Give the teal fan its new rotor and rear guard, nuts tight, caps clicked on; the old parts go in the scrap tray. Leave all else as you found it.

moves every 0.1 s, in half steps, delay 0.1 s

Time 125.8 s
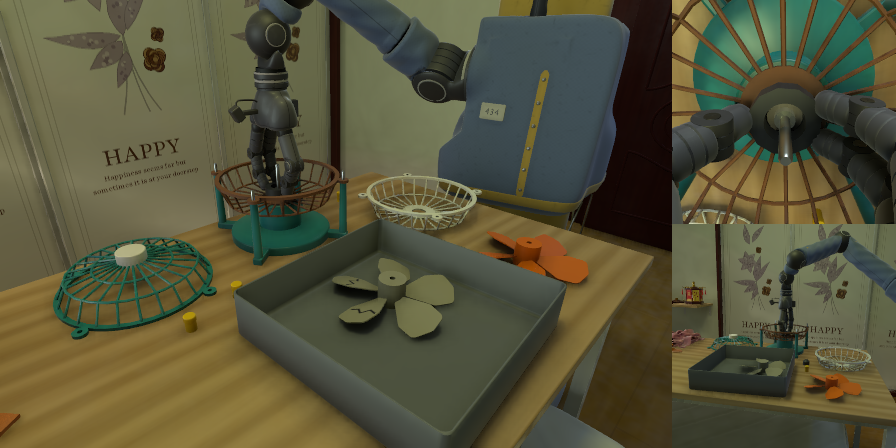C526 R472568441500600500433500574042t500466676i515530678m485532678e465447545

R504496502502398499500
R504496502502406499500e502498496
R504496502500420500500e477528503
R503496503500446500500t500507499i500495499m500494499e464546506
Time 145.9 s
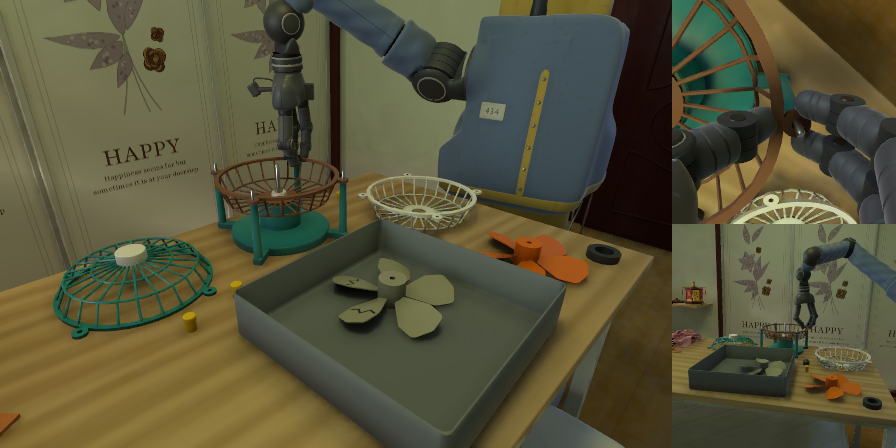C526 R477563470502600510520490598010t500484675i515517677m485516677e458453567

R503492500496498501500e501500514
R504488502496498501500
R504484502496500501500
R503480500494500502500
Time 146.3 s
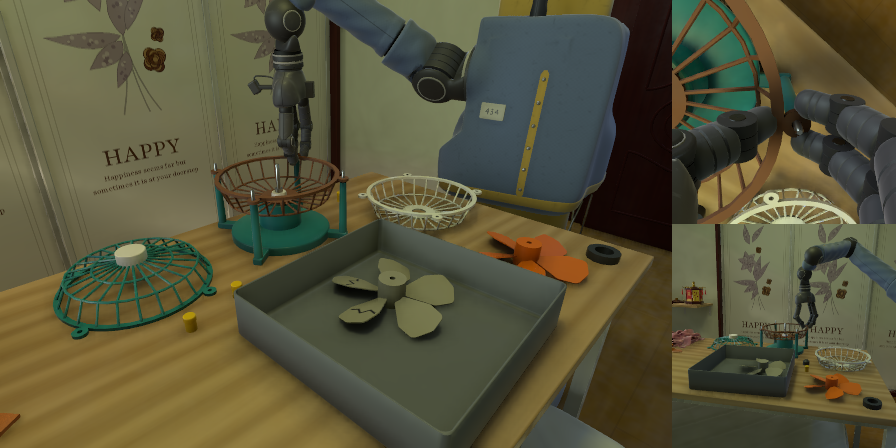C526 R478561470501600507519493598010t500484675i515517677m485516677e459452569

R503478500494500502500
R503474500496500501500
R503472500496500501500
R503472500
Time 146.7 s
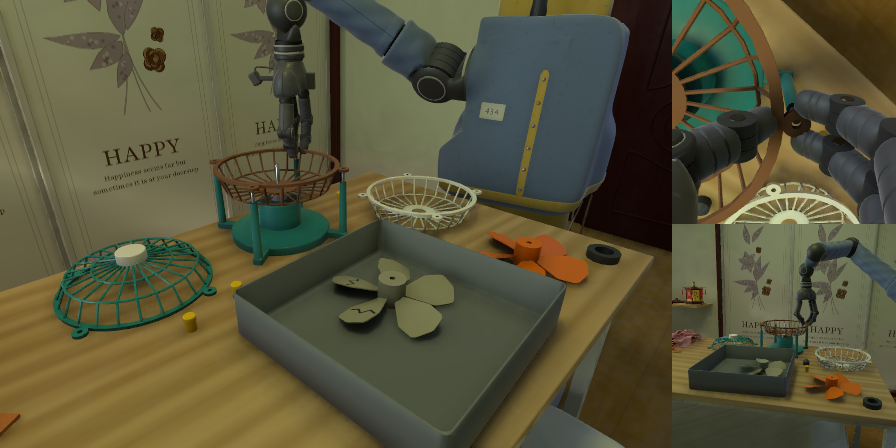C526 R478557470501600504519496598010t500484675i515517677m485516677e459452572

R503472500
R503478500
hold
hold
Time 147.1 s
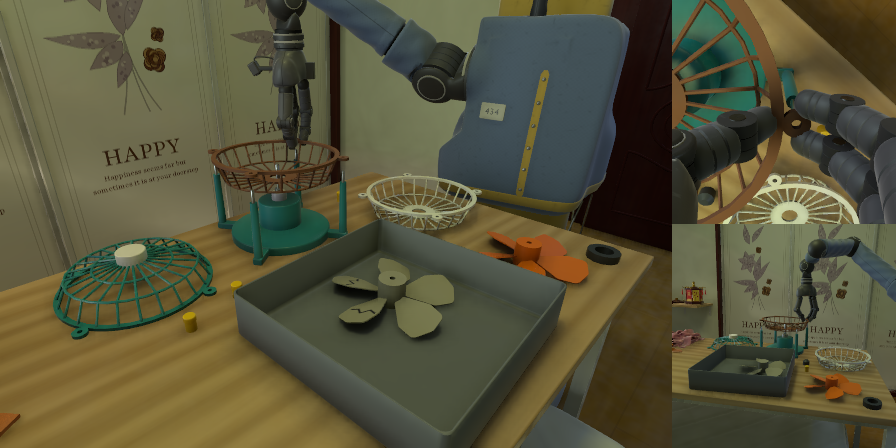C526 R478553470500600503519497598010t500484675i515517677m485516677e460450574

hold
hold
R503472500
R504448499e513480507
R506434498e521472507
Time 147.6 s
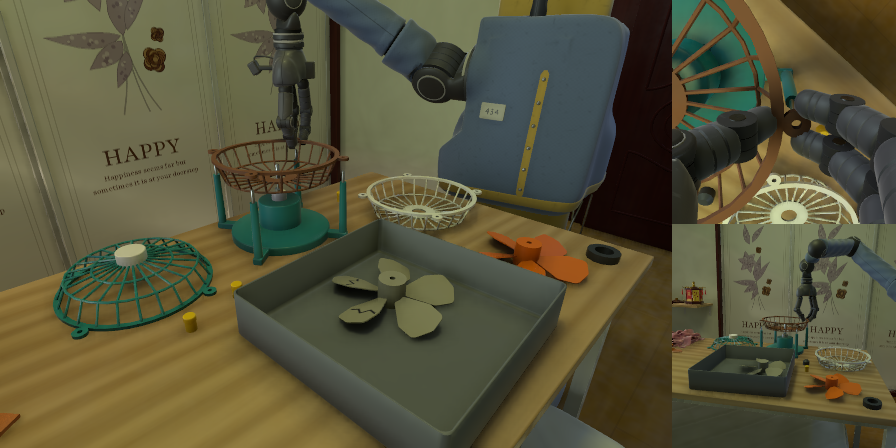C526 R477552470500600503519497598010t500484675i515517677m485516677e461450574

R506436495e520472502
R512452480502498499500
R521468462503496500500
R534488437506496501500
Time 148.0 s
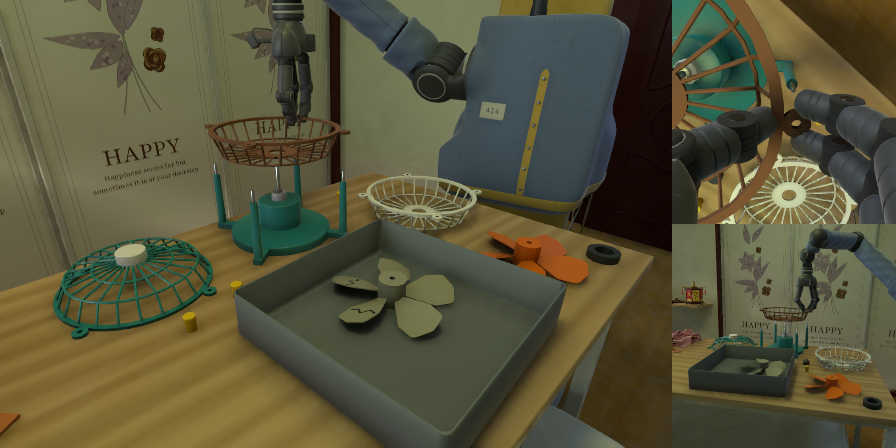C526 R479539468501600503519496598010t500484675i515517677m485516677e465443573

R545500418506494501500
R552506402507494499500e530478381
R557508395506492498500e537480373
R559508391506492498500e541486369
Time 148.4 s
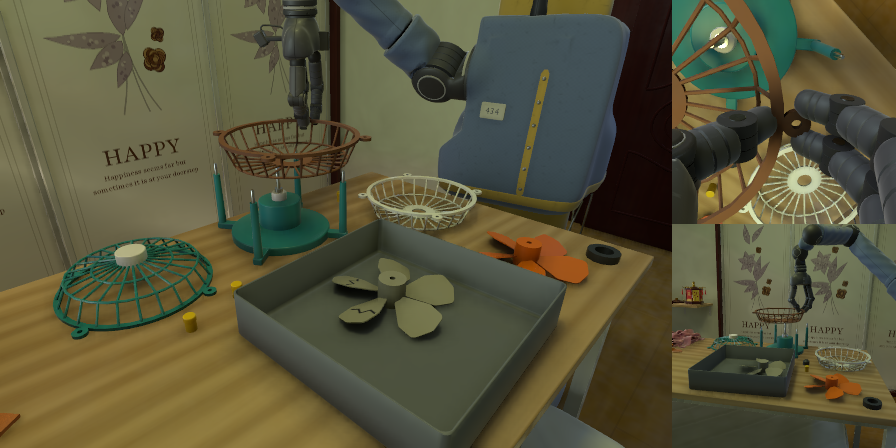C526 R486539452501600509515491599010t500484675i515517677m485516677e471437553

R559508391506492498500e544494370
R557510392507492499500e551500369
R557512392506492501500e555504371
R559516391506492501500e561510371
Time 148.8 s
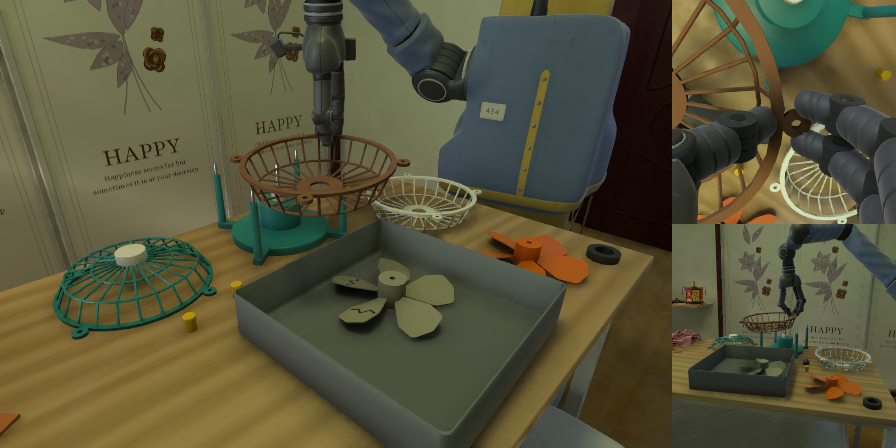C526 R498541430501599515509485598010t500484675i515516677m485516677e482434524

R560518393504492499500e566516372
R558520394506492498500
R557520395506492501500
R553522401506492501500
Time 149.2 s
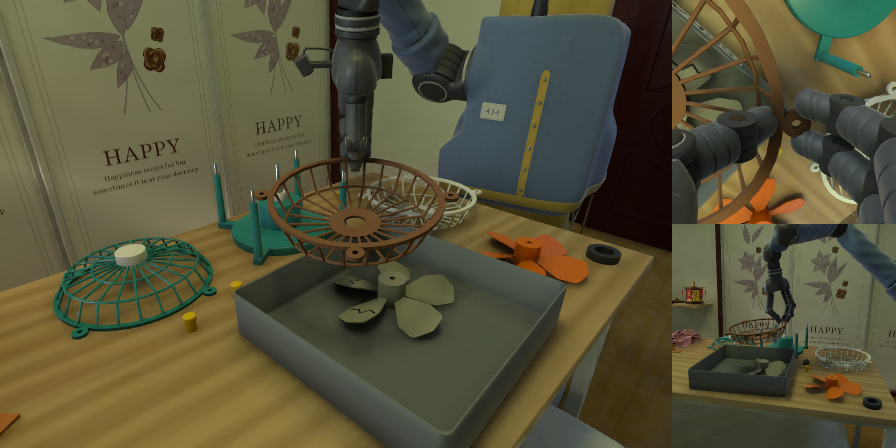C526 R510546407501598521503479598010t500484675i515516677m485516677e497437497

R550526409506492501500e586532393
R541538426503494500500e580524415
R530552445501496502500e568520435
R517566471e531522459
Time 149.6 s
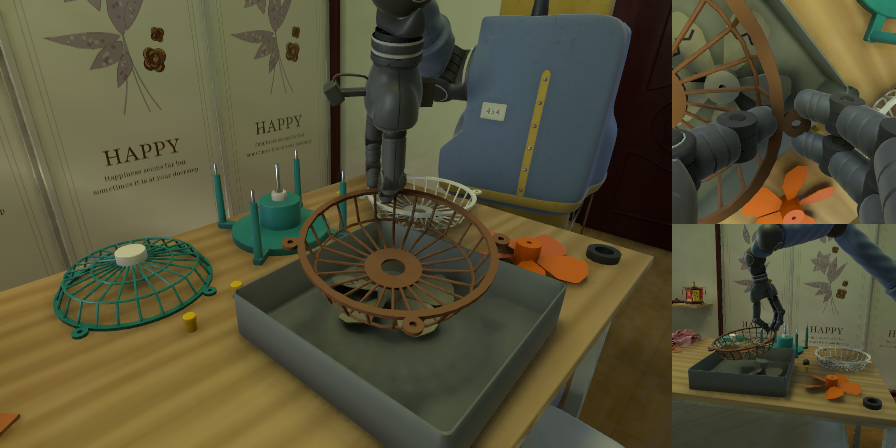C526 R519552388500596526498474596010t500484675i515516677m485516677e515442475

R507572492e492530478
R500562503497500500500
R500546503
R503522500
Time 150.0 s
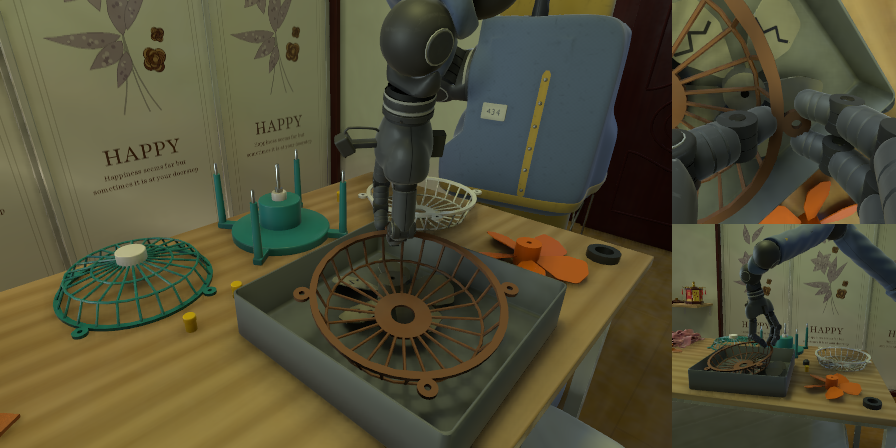C526 R521566384499596527497473596010t500484675i515516677m485516677e518447469

R504506502t500527486m500479491
Rt500517492i500487495m500487495
Rt500497499i500504499m500504499
Rt500483502i500515501m500516501
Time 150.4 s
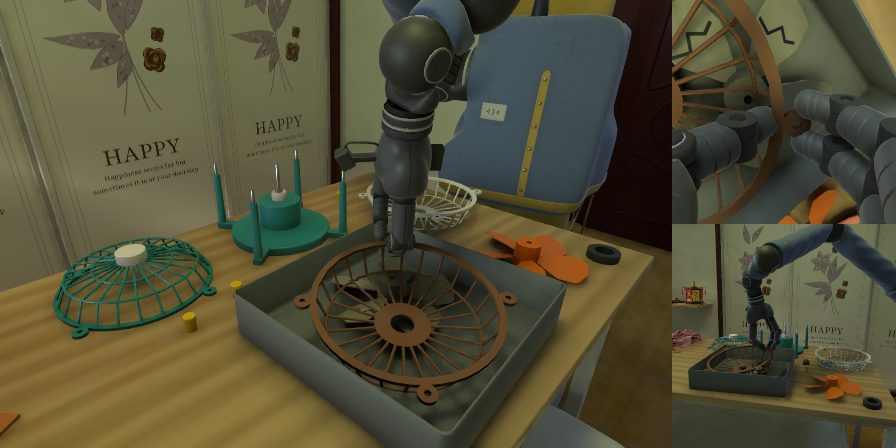C526 R521569384499596526497474596010t500484675i515517677m485517677e516448469

Rt500480502i500517501m500517501
Rt500482502i500517502m500517502
Rt500493501i500512501m500512501
Rt500499500i500508501m500508501
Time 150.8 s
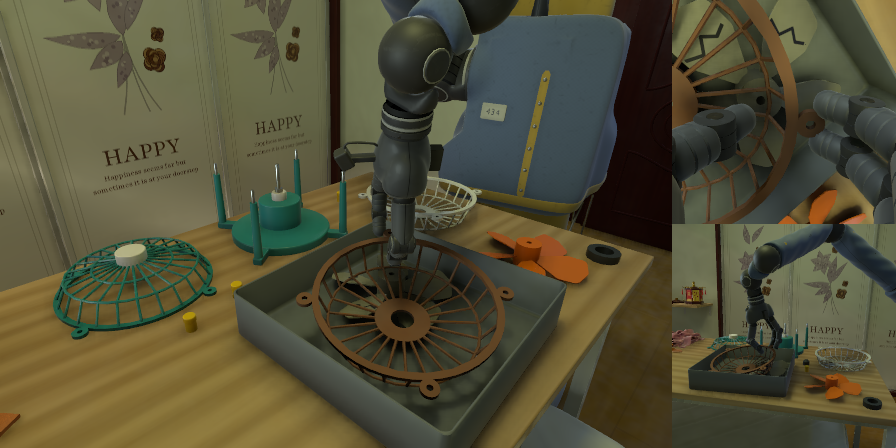C526 R521569384499596526497474596044t500466677i515532678m485532678e516448469

hold
Ri500502500m500502500
Ri500499500m500499500
R503498500m500498500
